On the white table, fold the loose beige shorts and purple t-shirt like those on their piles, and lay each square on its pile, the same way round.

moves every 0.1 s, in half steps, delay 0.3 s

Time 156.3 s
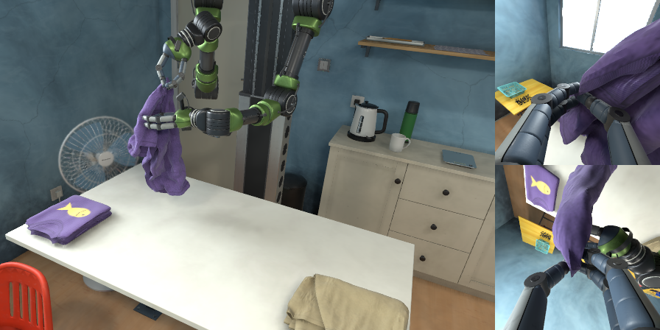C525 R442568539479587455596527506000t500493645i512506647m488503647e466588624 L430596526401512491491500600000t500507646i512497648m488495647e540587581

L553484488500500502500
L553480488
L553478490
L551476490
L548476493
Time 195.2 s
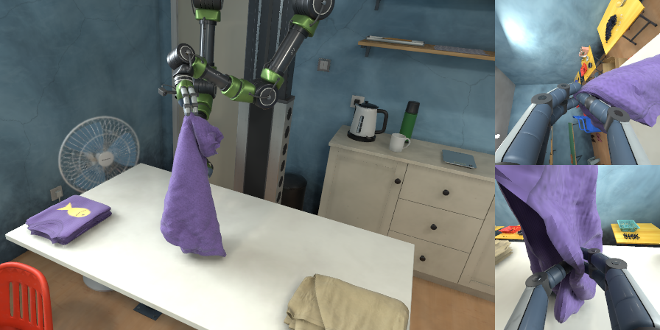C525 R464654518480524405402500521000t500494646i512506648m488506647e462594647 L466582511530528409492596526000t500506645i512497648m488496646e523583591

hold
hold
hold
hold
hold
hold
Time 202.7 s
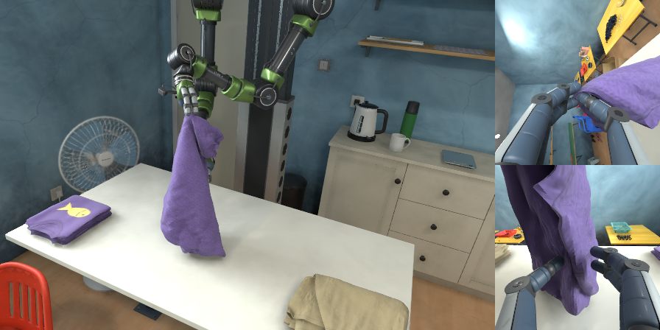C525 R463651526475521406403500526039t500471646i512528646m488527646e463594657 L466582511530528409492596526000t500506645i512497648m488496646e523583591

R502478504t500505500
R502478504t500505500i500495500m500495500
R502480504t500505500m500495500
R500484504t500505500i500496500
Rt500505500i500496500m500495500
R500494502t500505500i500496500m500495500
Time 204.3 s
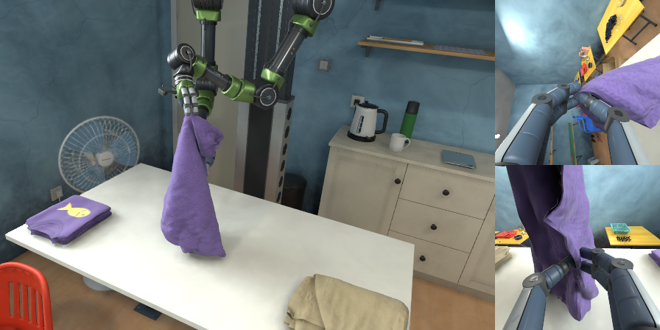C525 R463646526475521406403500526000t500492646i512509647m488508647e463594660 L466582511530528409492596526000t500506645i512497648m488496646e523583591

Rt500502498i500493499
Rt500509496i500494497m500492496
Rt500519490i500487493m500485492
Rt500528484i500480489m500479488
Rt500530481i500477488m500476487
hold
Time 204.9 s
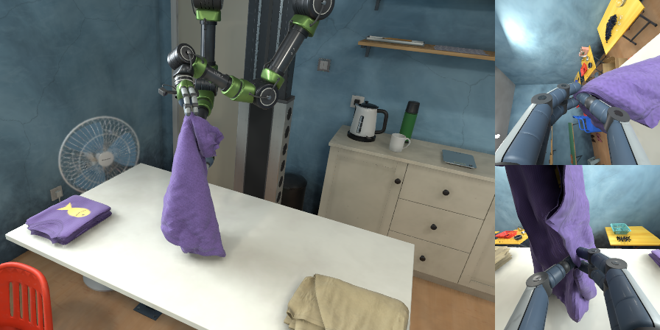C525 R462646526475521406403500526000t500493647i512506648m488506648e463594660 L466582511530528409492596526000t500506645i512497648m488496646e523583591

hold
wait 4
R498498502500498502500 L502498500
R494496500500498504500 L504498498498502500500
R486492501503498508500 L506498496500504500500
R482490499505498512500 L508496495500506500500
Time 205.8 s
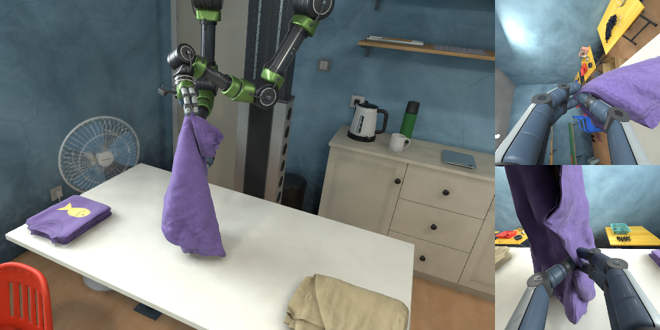C525 R462646526475521406403500526000t500495646i512507647m488505648e463594660 L466582510530528409492596526000t500506645i512497648m488496646e523583591

R476486500505498516500 L510496493500508500500
R472482498507496518500 L509494491500510500500
R468482498507496520500 L511494489500510500500
R466482498510496521500 L511494487500510500500
R468484500507498520500 L511494487500510500500
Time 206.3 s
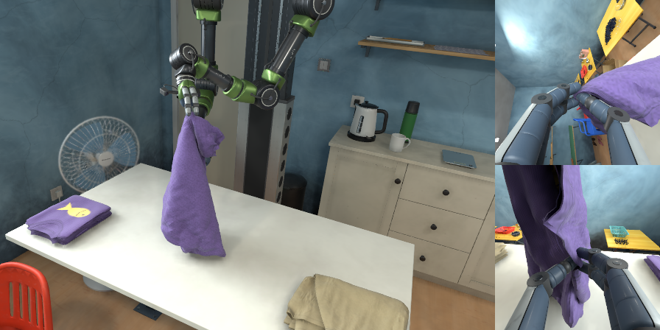C525 R458644526475522406403491524000t500495646i512506647m488505648e463594661 L467582509526527407493596526000t500506645i512497648m488496646e525584591

R472486500507498518500 L509496489500510500500
R480488501505498512500 L508496493
R486492501505498510500 L506498496500506500500
R492494501
hold
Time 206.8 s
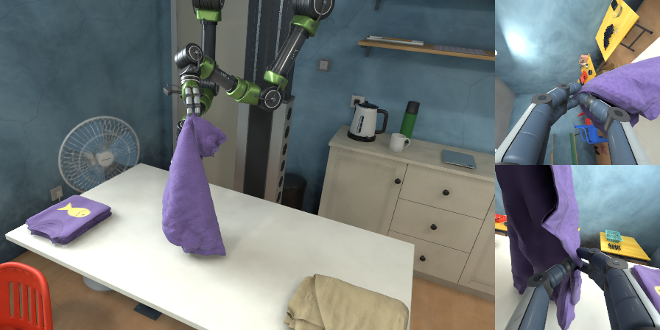C525 R452641525474524406405478521000t500495646i512506647m488505648e463594661 L468581506519528406495596527000t500506645i512497648m488496646e527585591

hold
hold
hold
hold
hold
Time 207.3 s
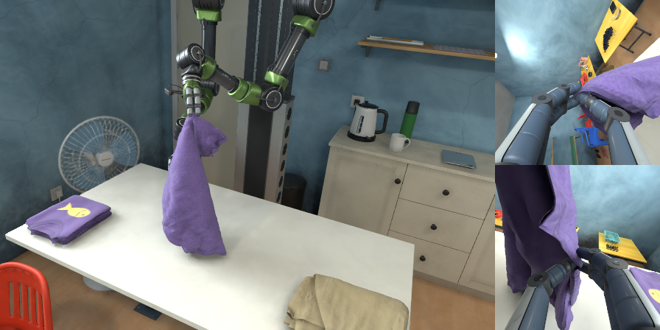C525 R451641525474524407405476520000t500495646i512506647m488505648e463594661 L468581506518528406495596527000t500506645i512497648m488496646e528585591

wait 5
R500498502t500528483i500479489m500478488
R498498502t500516490i500488493m500488493
R496496502t500498497i500502498m500503498
R494496504t500488499i500510499m500511499
R494496504t500486500i500512500m500513500
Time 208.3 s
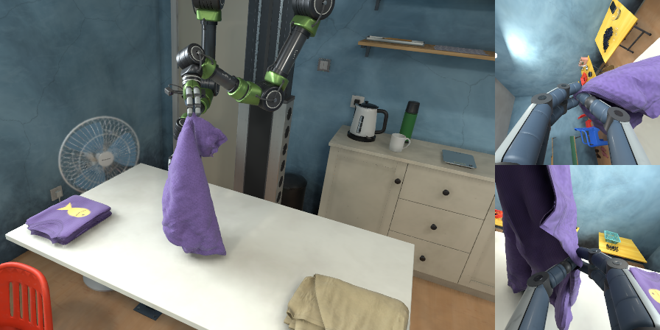C525 R451641525474524407405476520000t500495646i512507647m488505648e463594661 L468581506518528406495596527000t500506645i512497648m488496646e528585591

R494496504t500488501
R494496502t500495500i500504500m500505500
Rt500499500i500501500m500501500
R498498502t500501500
hold
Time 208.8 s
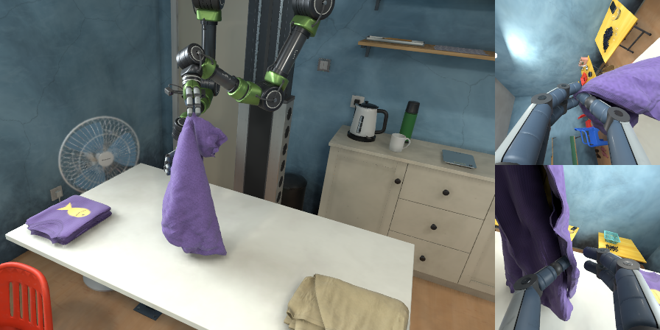C525 R449640526474524406405476520020t500481645i512518646m488518647e464594662 L468581506518528406495596527000t500506645i512497648m488496646e528585591

R500498502
hold
hold
hold
hold
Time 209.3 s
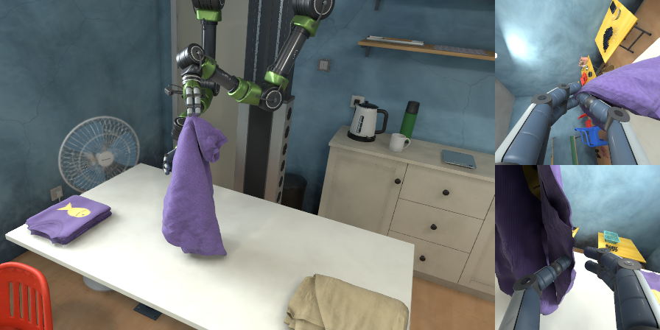C525 R449640526474524407405476520019t500482645i512518646m488518646e464594662 L468581506518528406495596527000t500506645i512497648m488496646e528585591

hold
hold
hold
hold
hold
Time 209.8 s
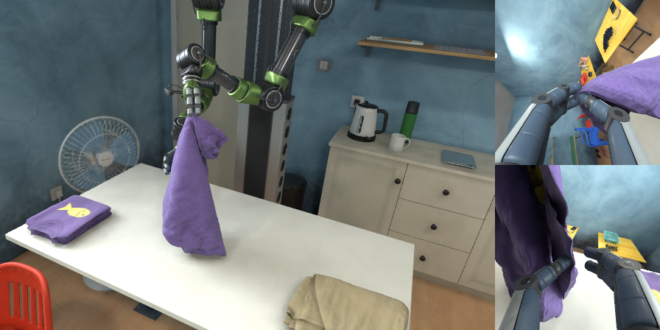C525 R449640526474524407405476520019t500482645i512518646m488518646e464594662 L468581506518528406495596527000t500506645i512497648m488496646e528585591

hold
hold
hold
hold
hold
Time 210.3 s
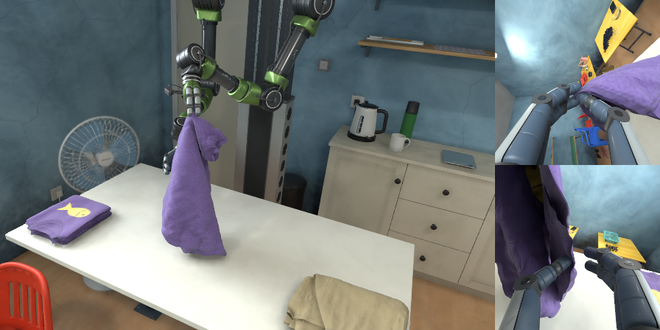C525 R449640526474524407405476520019t500482645i512518646m488518646e464594662 L468581506518528406495596527000t500506645i512497648m488496646e528585591

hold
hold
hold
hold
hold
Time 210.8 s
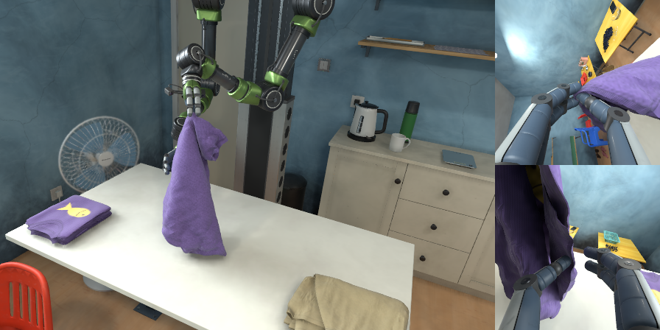C525 R449640526474524407405476520019t500482645i512518646m488518646e464594662 L468581506518528406495596527000t500506645i512497648m488496646e528585591

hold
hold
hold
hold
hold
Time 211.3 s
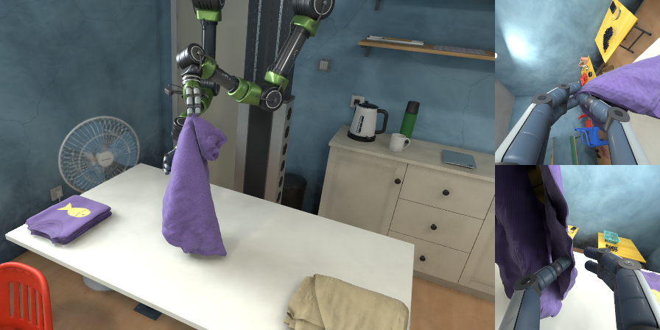C525 R449640526474524407405476520019t500482645i512518646m488518646e464594662 L468581506518528406495596527000t500506645i512497648m488496646e528585591

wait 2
R500500498502488496500t500504500i500497500m500496500
R500500496505474492500i500496500m500495500
R498500494507464489500t500505500m500495500
R498500496507462489500t500505500i500496500m500495500 L502498502
R500500498505472492500t500505500i500496500m500495500
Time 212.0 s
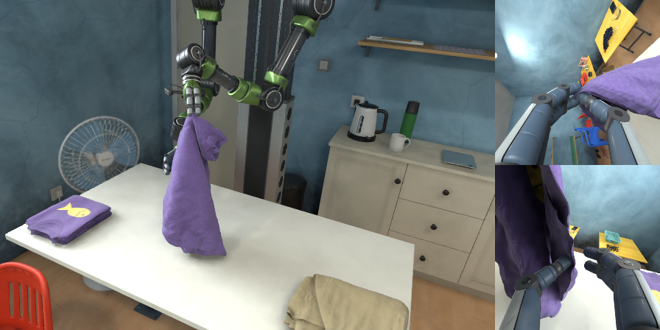C525 R449640526477525406404476517016t500483645i512517646m488516647e464594661 L468581506518528406495596527000t500506645i512497648m488496646e528585591

Rt500505500i500496500m500495500
R508500501t500505500i500496500m500495500
R510498501t500505500i500496500m500495500
R512500501t500505500i500496500m500495500
R512500501t500505500i500496500m500494500
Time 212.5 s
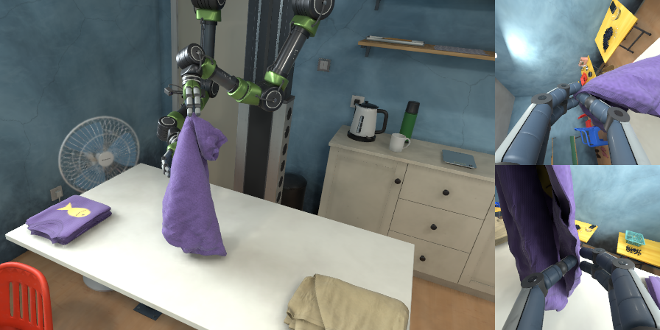C525 R449641525498529404402482497001t500491645i512510646m488508647e462594655 L468581506518528406495596527000t500506645i512497648m488496646e528585591

Rt500506499i500496500m500493499
Rt500502499i500495500
Ri500494499m500496498
Ri500493499
Rt500509496i500495497m500492496
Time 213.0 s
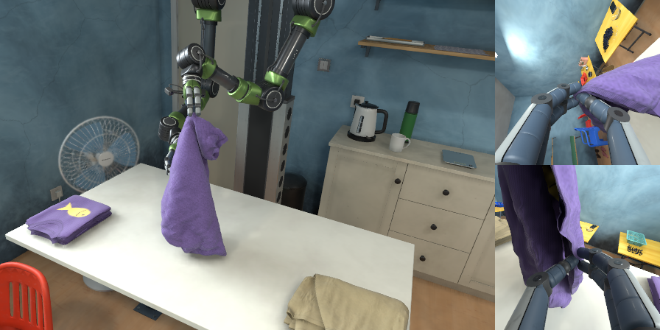C525 R450641525498530404402482497000t500493647i512507647m488506649e462594655 L468581506518528406495596527000t500506645i512497648m488496646e528585591

Rt500519491i500488494m500485493
Rt500527484i500482489m500478488 L502498502
Rt500529482i500480488m500476487
hold
Ri500480489
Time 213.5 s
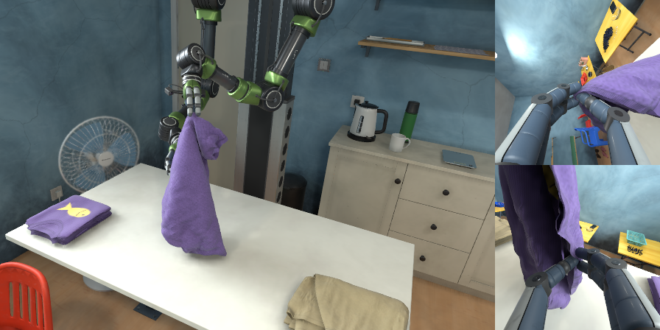C525 R450641525498529404402482497000t500493646i512505647m488505648e462594655 L468581506518528406495596527000t500506645i512497648m488496646e528585591

Rt500527483
hold
hold
hold
hold
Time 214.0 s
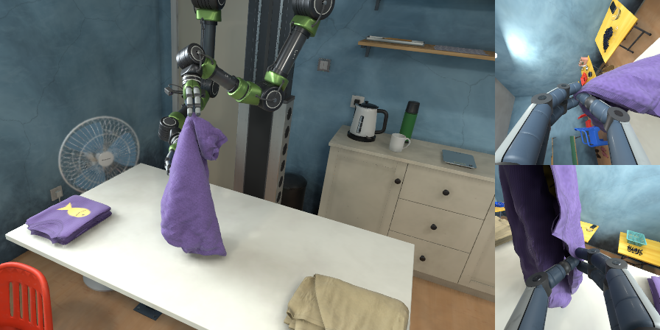C525 R450641525498530404402482497000t500494646i512505646m488505648e462594655 L468581506518528406495596527000t500506645i512497648m488496646e528585591

hold
hold
hold
hold
hold
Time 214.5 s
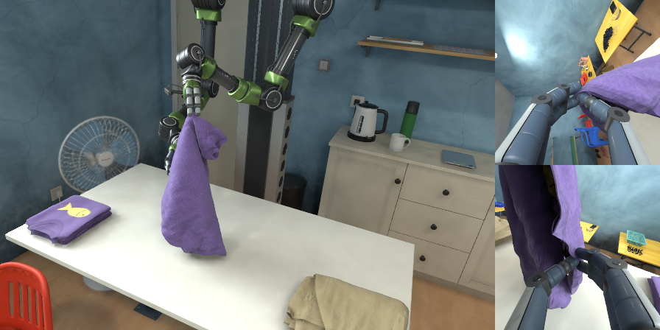C525 R450641525498529404402482497000t500494646i512505646m488505648e462594655 L468581506518528406495596527000t500506645i512497648m488496646e528585591

hold
R498496500500500502500 L504498500
R494492500500500506500 L504498498500502500500
R488486499501498510500 L506496496500504500500
R482482499503498514500 L508496493500506500500
R476478500505498518500 L509494491500510500500
R470474498506500522500 L511494489500512500500
R468470498506500526500 L513494487500512500500
R468468498506500526500 L513494485500512500500
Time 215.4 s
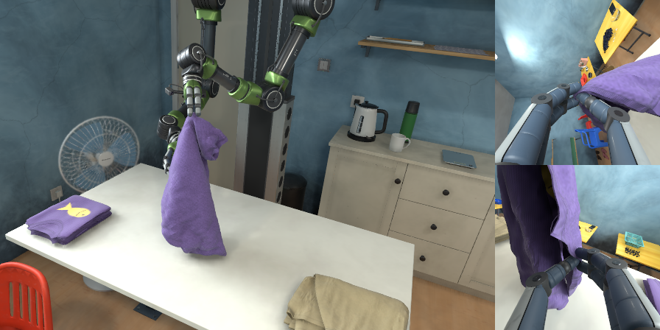C525 R448639524497530405403477496000t500494646i512505646m488505648e462594655 L469581505516528405496596528000t500506645i512497648m488496646e529586591

R468466498506498526500 L513494485500512500500
R468464496506500526500 L511494485500512500500
R470462496506500526500 L511494485500512502500
R472462496506500526500 L511494485500512502500
R476464498506498522500 L511494487500512500500
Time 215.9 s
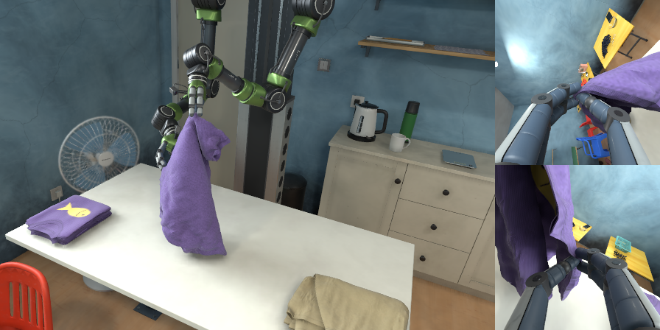C525 R441633524492533406408461494000t500494646i512505646m488505648e462594654 L471580502508528404498596528000t500506645i512497648m488496646e532587591

R478468498505500520500 L511494491500510500500
R484474497503500516500 L510496493500508500500
R490480499503500512500 L506496496
L504498498
R498494500 L502498500500502500500
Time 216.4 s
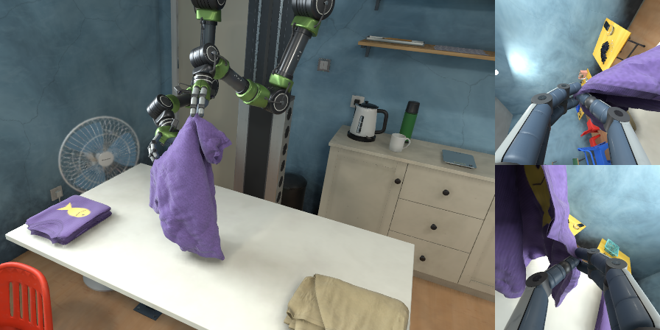C525 R436627523487535407415447491000t500494646i512505646m488505647e461594653 L472579499500529404500596529000t500506645i512497648m488496646e535588591

R500496500500500502500
hold
R502498502
hold
hold
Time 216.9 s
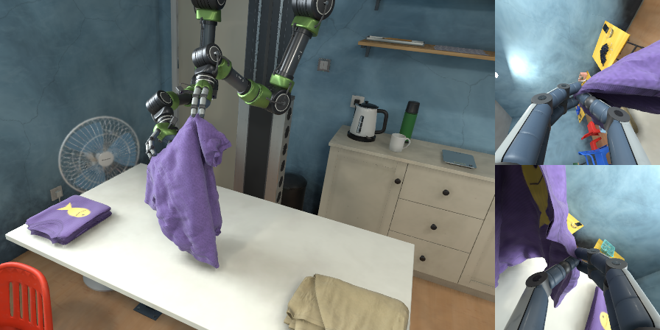C525 R434625522486536408418444491000t500494646i512505646m488505647e461594652 L473579498498529404501596529000t500506645i512497648m488496646e535588590

hold
hold
hold
hold
hold
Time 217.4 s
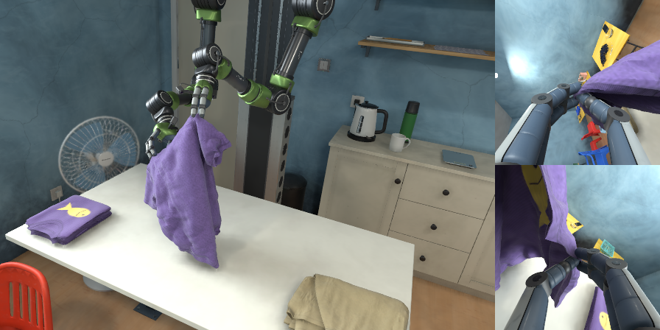C525 R434625522486536408418444491000t500494646i512505646m488505647e461594652 L473579498498529404501596529000t500506645i512497648m488496646e535588590

hold
hold
hold
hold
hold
